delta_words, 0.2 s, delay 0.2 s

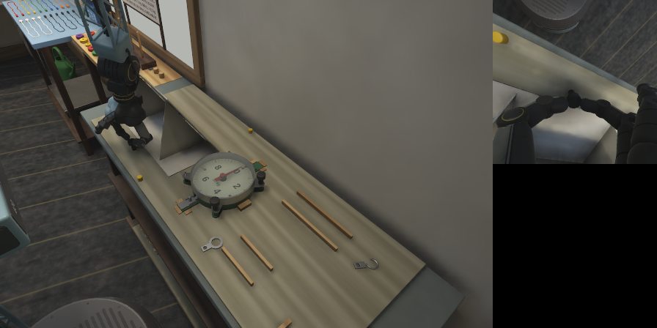R -371 669 809, -14 99 8, -87 -16 47, 19, tips 0 -23 158, 30 113 166, 0 19 160, -30 111 168. Camera 722, 1 69 72, 100 -1 0

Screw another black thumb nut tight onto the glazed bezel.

R right 9 up 83 near 2 tipaway 0 close 15t500509496i500491505m500486493r500503498
